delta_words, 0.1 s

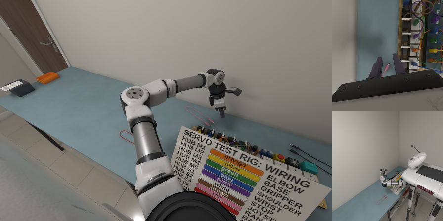R 300 503 479, 39 91 -11, -21 -3 -98, 29. Base. Camera 643, 0 71 71, 100 0 0

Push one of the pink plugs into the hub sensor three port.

R left 34 down 34 away 28 tipnear 2 cw 14 tipright 8 B500500500
